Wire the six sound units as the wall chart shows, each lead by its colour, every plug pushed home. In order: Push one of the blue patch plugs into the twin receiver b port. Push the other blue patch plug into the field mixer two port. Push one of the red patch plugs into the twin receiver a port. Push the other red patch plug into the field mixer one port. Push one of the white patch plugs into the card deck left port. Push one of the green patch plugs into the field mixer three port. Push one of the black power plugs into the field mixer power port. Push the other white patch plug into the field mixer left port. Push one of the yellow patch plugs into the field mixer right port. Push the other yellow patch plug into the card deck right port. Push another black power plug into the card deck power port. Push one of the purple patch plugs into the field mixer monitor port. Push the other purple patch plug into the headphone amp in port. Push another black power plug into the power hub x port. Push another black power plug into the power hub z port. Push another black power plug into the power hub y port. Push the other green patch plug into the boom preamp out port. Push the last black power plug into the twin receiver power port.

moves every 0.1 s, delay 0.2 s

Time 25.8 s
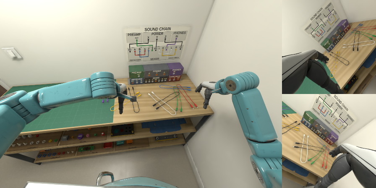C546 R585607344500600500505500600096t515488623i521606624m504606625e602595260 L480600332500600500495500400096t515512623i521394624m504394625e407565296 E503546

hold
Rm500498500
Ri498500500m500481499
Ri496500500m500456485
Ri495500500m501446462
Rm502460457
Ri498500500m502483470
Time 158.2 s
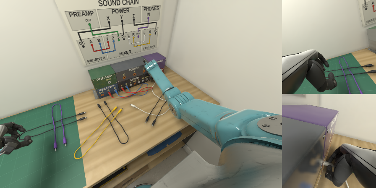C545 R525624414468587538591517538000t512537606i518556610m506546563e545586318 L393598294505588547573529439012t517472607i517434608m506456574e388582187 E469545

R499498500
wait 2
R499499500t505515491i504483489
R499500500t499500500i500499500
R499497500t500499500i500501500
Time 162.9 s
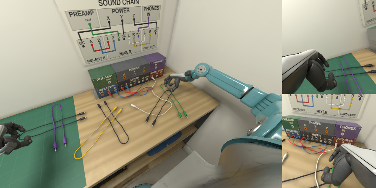C545 R543611372450583474464507593012t517528607i517566608m506543574e611569298 L393598294505588547573529439012t517472607i517434608m506456574e388582187 E469545

R508503479500471502500
R508503479499472502500
R508503478499472502500
R508504478499471502500
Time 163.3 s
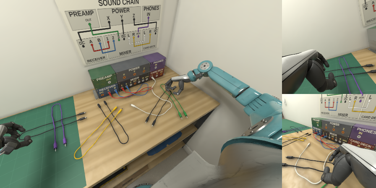C545 R548611361464581454425504566012t517528607i517566608m506543574e608572301 L393598294505588547573529439012t517472607i517434608m506456574e388582187 E469545

R507504479499471502500
R508505479499472501500
R508506479499473501500
R506506482498477501500e490500509
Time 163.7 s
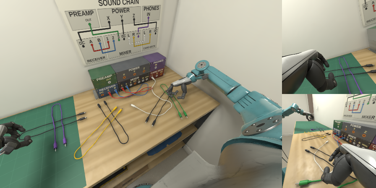C545 R552613352481580443406502534012t517528607i517566608m506543574e602574306 L393598294505588547573529439012t517472607i517434608m506456574e388582187 E469545

R505506485498482500500e495496507
R505508488499490500500
R504509491
R502507494
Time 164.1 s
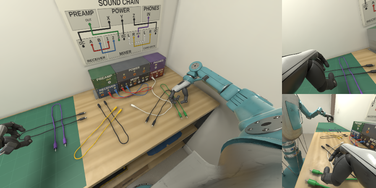C545 R556615343503579438400500495012t517528607i517566608m506543574e599574310 L393598294505588547573529439012t517472607i517434608m506456574e388582187 E469545

R500503498
hold
R500501500
hold
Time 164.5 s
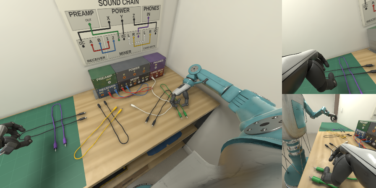C545 R557618340505579438400500492012t517528607i517566608m506543574e600574308 L393598294505588547573529439012t517472607i517434608m506456574e388582187 E469545

hold
R500500494500499500500
R500502487500498500500
R500506482501497500500
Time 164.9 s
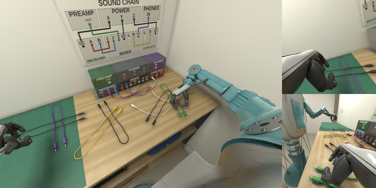C545 R557618340505579438400500492012t517528607i517566608m506543574e600574308 L393598294505588547573529439012t517472607i517434608m506456574e388582187 E469545

R500511481501497500500
R500513487500497500500
R499514495
R499513500
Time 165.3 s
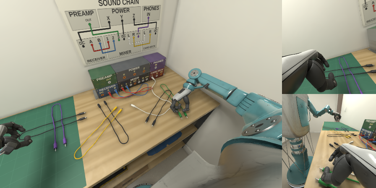C545 R557622332508579439401500488012t517528607i517566608m506543574e604574304 L393598294505588547573529439012t517472607i517434608m506456574e388582187 E469545

R500512501
R500510501
R500508501
R500509500
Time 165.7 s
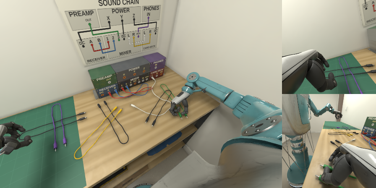C545 R556627332508579439401500487012t519528607i517566608m506543574e603576304 L393598294505588547573529439012t517472607i517434608m506456574e388582187 E469545

R501509499t497503500i500497500
Rt496505500i500495500
Rt496505500i501495500
Ri501495500
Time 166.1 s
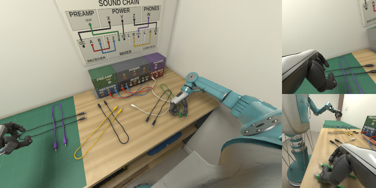C545 R556628333509579440401501487010t522529606i517564608m506543574e602577305 L393599294505588547573529439012t517472607i517434608m506456574e389582187 E469545

Ri501495500
Rt495502500i500495500
Rt495503501i500495500
Ri501495500
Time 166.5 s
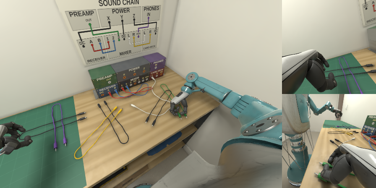C545 R556628333509579440401502487003t522533606i519558608m506543574e602577305 L393599294505588547573529439012t517472607i517434608m506456574e389582187 E469545

Rt496504498i501495497m500500499
R501507498t498515491i504485489m500500497
Rt499525482i505477480
Rt500528479i507475478m500500497
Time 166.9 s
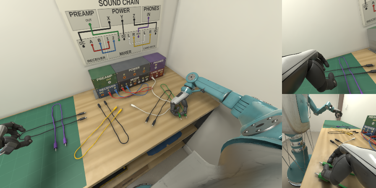C545 R557628333509579440401502487001t522534607i519556609m506544574e602577305 L393598294505588547573529439012t517472607i517434608m506456574e389582187 E469545

Rt500530478i507474477m500500497
R501503498i507473477m500500497
R501499498m500500497
R500493498t500529477m500500497
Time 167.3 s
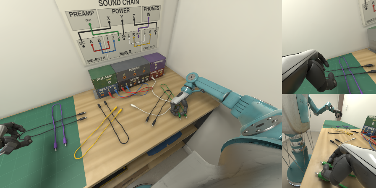C545 R557628333509579440401501487001t523534607i518556609m506544570e602577305 L393598294505588547573529439012t517472607i517434608m506456574e389582187 E469545

R500487499
R500483499t499526479i506475479m500500497
R500484500t499523483i506478483m500500497
R500490500t498519486i504481486m500500497
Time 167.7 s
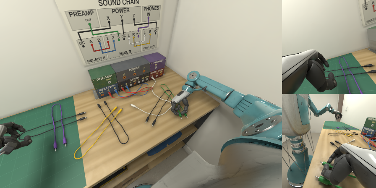C545 R556625332508579439401500487000t522535608i518556609m506544567e603576304 L393598294505588547573529439012t517472607i517434608m506456574e388582187 E469545

R500496500t498516489i504484490m500500497
Rt498515489i503485490m500501498
hold
hold
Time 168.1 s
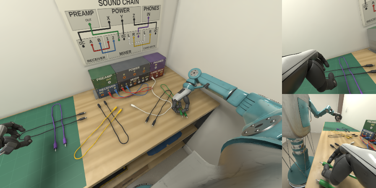C545 R556620332508579439401500487000t521534608i518556609m506544562e604574304 L393598294505588547573529439012t517472607i517434608m506456574e388582187 E469545

hold
hold
hold
R500507500
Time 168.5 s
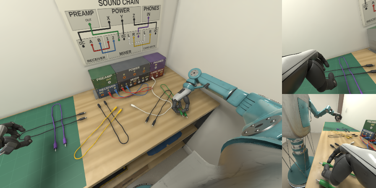C545 R557620332508579439401500487001t521534607i519556609m506545562e604574304 L393598294505588547573529439012t517472607i517434608m506456574e388582187 E469545

R500513500
R500515500
R500514500
R500512500
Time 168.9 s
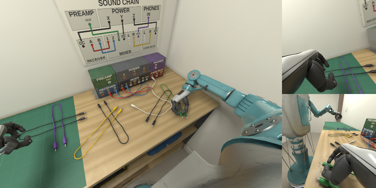C545 R556624332508579439401500487001t521534607i519556609m506545562e603575304 L393598294505588547573529439012t517472607i517434608m506456574e388582187 E469545

R500508500t500512493i502488493m500500501
R500504500t499504498i500496498m500500501
Rt499499500i501500500m500500499
Rt499498500i501502500m500500499
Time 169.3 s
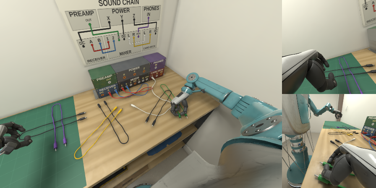C545 R556628333508579439401500487001t521534607i518556609m506545562e602577304 L393598294505588547573529439012t517472607i517434608m506456574e389582187 E469545

Rt499497500i501503500
Rt499496501i500503500
Rt498493501i499507499m500500502
Rt496490501i499508499m500499506
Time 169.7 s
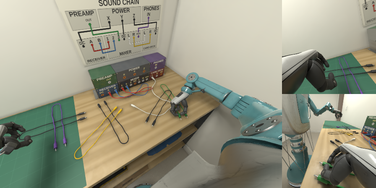C545 R556628333508579440401501487004t522533606i519558609m506545561e602577304 L393598294505588547573529439012t517472607i517434608m506456574e389582187 E469545

Rt494491501i499506499m500500507
R502504499t492493500m500501507
Rt492496500m500500506
R501501499t491499500i499500500m500499505
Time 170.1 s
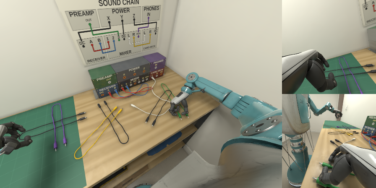C545 R556627333509579439401501487016t522524607i518566608m506544568e602577304 L393598294505588547573529439012t517472607i517434608m506456574e389582187 E469545

R501498500t491501499
R501494500t492502499
R501490500t494502499m500500501
R500489502t498502500
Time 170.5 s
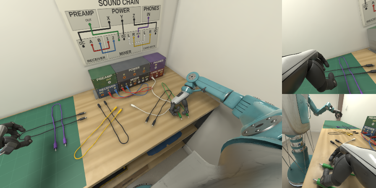C545 R556626332509579440401501487018t515522606i517566608m506543573e602577304 L393598294505588547573529439012t517472607i517434608m506456574e388582187 E469545

R500490505t504503501
R500489510500502500500t505504500
R500488514500503500500t505503501
R501490514499503500500
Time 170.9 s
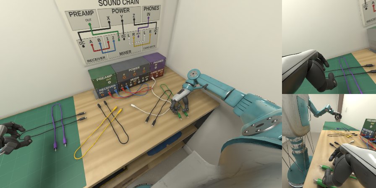C545 R557622334508579439401500487015t514525606i517566608m506543574e603575305 L393598294505588547573529439012t517472607i517434608m506456574e388582187 E469545

R501494511499503500500t501501500
R500498508
R500500505
R500501502
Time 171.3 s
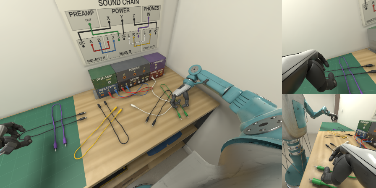C545 R557618339505579438400500492012t517528607i517566608m506543574e601574307 L393598294505588547573529439012t517472607i517434608m506456574e388582187 E469545

hold
hold
R500501493
R499502486501498500500
R500507481501496500500
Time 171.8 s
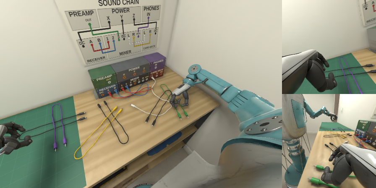C545 R557618340505579438400500492012t517528606i517566608m506543574e599575308 L393598294505588547573529439012t517472607i517434608m506456574e388582187 E469545

R499512480500496500500e510498491
R499514486500497500500
R500514494500498501500
R500514499
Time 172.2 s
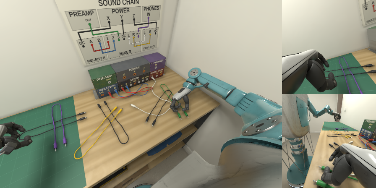C545 R556621333508579439401501488012t517528606i517566608m506543574e604574304 L393598294505588547573529439012t517472607i517434608m506456574e388582187 E469545

R499512501
R499510502
R500510501
R502510500
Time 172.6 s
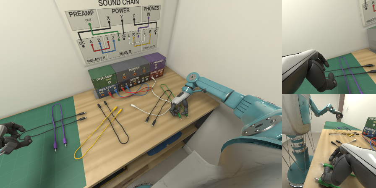C545 R556627332508579439401499486012t518528606i517566608m506543574e603576304 L393598294505588547573529439012t517472607i517434608m506456574e388582187 E469545

R502510499t496502501i500497500
Rt496504501i501495500
Ri501494500
Rt495504500i501494500
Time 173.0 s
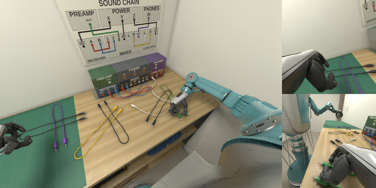C545 R556628333510580440401501486011t522529606i517566608m506543574e602577305 L393599294505588547573529439012t517472607i517434608m506456574e389582187 E469545

R502508497i501494499
Rt495500501i501494500
R502504499499500501500t498502498i500495498
Rt501515492i503485491m500500498
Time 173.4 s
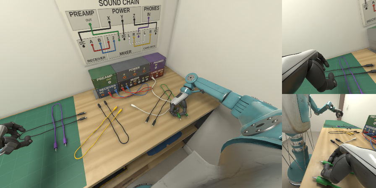C545 R556628332510580440401502486001t522535606i518559608m506543574e602577305 L393599294505588547573529439012t517472607i517434608m506456574e389582187 E469545

Rt502525483i505476482m500500497
Rt503527481i506475481m500500497
Ri506475480m500500497
R501500499t503527480m500500497
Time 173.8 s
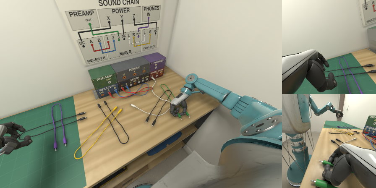C545 R556629332509579440401500486000t519535606i519556607m506543572e602577304 L393598294505588547573529439012t517472607i517434608m506456574e389582187 E469545

R501496499m500500497
R501491499m500500497
R501486500t503524483i506477482m500500497
R500483500t502520486i505479485m500500497
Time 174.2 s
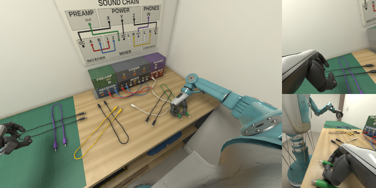C545 R556629332509579439401500486000t519535606i519556608m507544568e602577304 L393598294505588547573529439012t517472607i517434608m506456574e388582187 E469545

R500483500t501517489i504482488m500500497
R500489500t501513492i503486491m500500497
Rm500501498
hold
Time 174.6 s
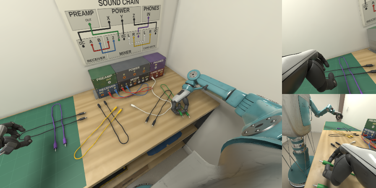C545 R556622332509579440401500486000t518535606i519556608m507544564e604574304 L393598294505588547573529439012t517472607i517434608m506456574e388582187 E469545

hold
R498497501500502500500
R496495503500505500500
R494494505500510499500
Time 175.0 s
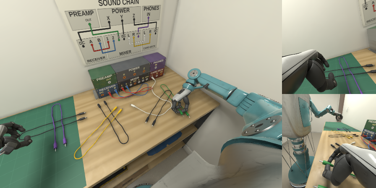C545 R556621332509579439401500486000t518535606i519556608m507544562e604574304 L393598294505588547573529439012t517472607i517434608m506456574e388582187 E469545

R492495506501516498500
R489496508501521497500
R486496510501525497500
R484496511501527498500
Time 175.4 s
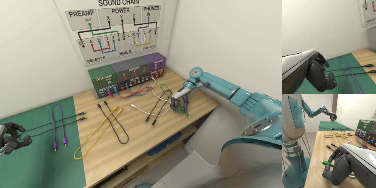C545 R554619333503579439400501497000t518535606i519556608m507544562e607572303 L393598294505588547573529439012t517472607i517434608m506456574e388582187 E469545

R484497511500527497500t501516490i503484490
R484498512500527497500t502519488i504482488e512486492
R483499512500526497500t502521486i504480485
R482499512499526497500t503524484i505477483
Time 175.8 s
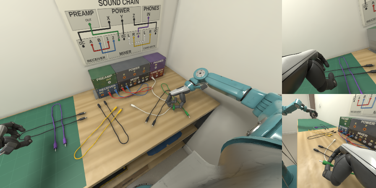C545 R547617338485580442406506533000t518535606i519556608m507544562e613568298 L393598294505588547573529439012t517472607i517434608m506456574e388582187 E469545

R482499512499527497500t503526481i506476480
R482499513499527497500t503527480i506475479
R482500513499527498500t504527479
R481500513498527498500
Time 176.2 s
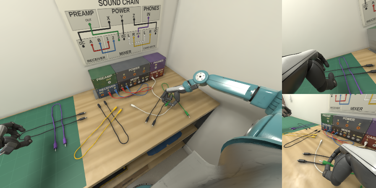C545 R538617344466581452430512570000t518535606i519556608m507545562e616561296 L393598294505588547573529439012t517472607i517434608m506456574e388582187 E469545

R481500512498526498500
R480500512498526498500
R480500513497527499500
R480500515497528499500
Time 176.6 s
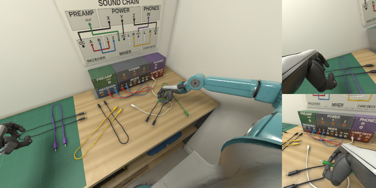C545 R530617350453581466462516591000t519536606i519556608m507545562e616555299 L393598294505588547573529439012t517472607i517434608m506456574e388582187 E469545

R480501516498528498500
R480501516498527498500
R480502515497527499500
R479502515497527500500
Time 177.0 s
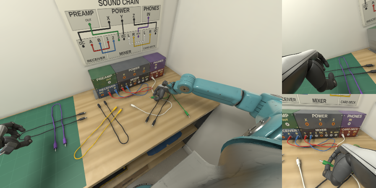C545 R521617357444581483501521598000t519536606i519556608m507545562e609572300 L393598294505588547573529439012t517472607i517434608m506456574e388582187 E469545

R479502515497527500500
R478503515497526500500
R478504516496526500500
R478504517496526500500
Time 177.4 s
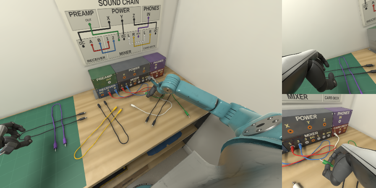C545 R512617364442581503539525589000t519536606i519556608m507545562e592588304 L393598294505588547573529439012t517472607i517434608m506456574e388582187 E469545

R477505517497526501500t502526481i506474478
R476506518498526501500
R476506519498525501500
R477507519498519501500e457494509
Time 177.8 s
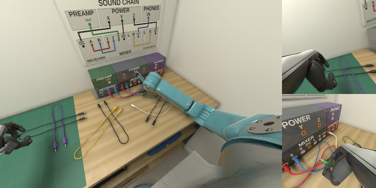C545 R503619371445581518566530569000t520536606i519556608m507545562e570595308 L393598294505588547573529439012t517472607i517434608m506456574e388582187 E469545

R480508518499512501500
R486507515
R490507511500501500500
R494505508t502524482i506475479m500501500
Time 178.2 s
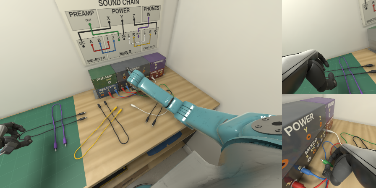C545 R494621380451581532584533544000t519536606i519556608m507545562e551594312 L393598294505588547573529439012t517472607i517434608m506456574e389582187 E469545

R496503505t501521485i505478482m500501499
Rt501518489i505481486m500501498
R500501501t500514492i504484489
Rt500511494i503486491
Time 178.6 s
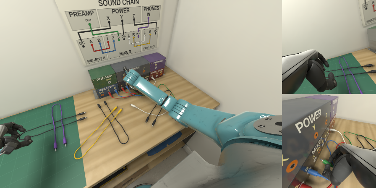C545 R489624385452581533585533542000t519536606i519556608m507545562e546592313 L393599294505588547573529439012t517472607i517434608m506456574e388582187 E469545

Rt500512493m500500501
hold
hold
R499500500497497498500
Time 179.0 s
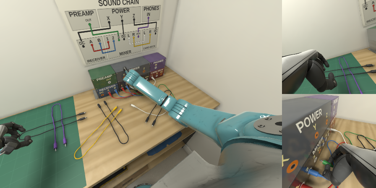C545 R489624385452581533585533542001t519535606i519556608m507546560e546592313 L393599294505588547573529439012t517472607i517434608m506456574e388582187 E469545

R498500501495495497500
R497501502495495497500
R498501502496496498500m500499501
R499500502497498499500
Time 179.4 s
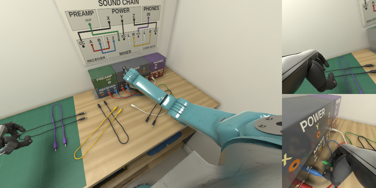C545 R489624385453583529584532544001t518535606i519556608m507546561e545591314 L393598294505588547573529439012t517472607i517434608m506456574e388582187 E469545

R499500501499499499500
hold
hold
hold
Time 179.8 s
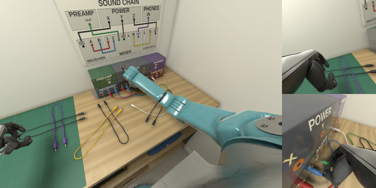C545 R488625385454585523583533545000t518535606i519556608m507545562e544589315 L393598294505588547573529439012t517472607i517434608m506456574e388582187 E469545

R500499502
R500499503
R499499503
R499500503
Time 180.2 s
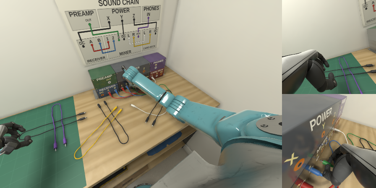C545 R488625386454586523583532546000t518535606i519556608m507545562e543589315 L393598294505588547573529439012t517472607i517434608m506456574e388582187 E469545

R499500503
R499500502
R498499502
R498499502
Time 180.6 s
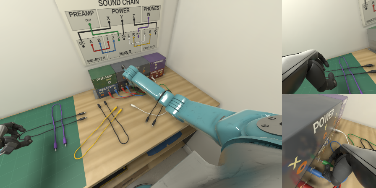C545 R488625387454586523583532546000t518535606i519556608m507545562e543588316 L393598294505588547573529439012t517472607i517434608m506456574e388582187 E469545

R499500502
R499500502
R498499502
Rt501514493i503485490
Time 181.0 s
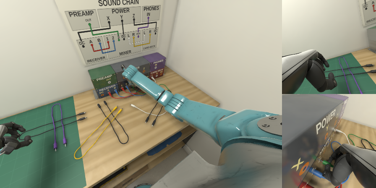C545 R488625388454586523583532546000t518535606i519556608m507545562e542587316 L393598294505588547573529439012t517472607i517434608m506456574e388582187 E469545

Rt502517490i504483487
Rt502520488i504480485
Rt502522486i505478483
Rt503524483i506476480
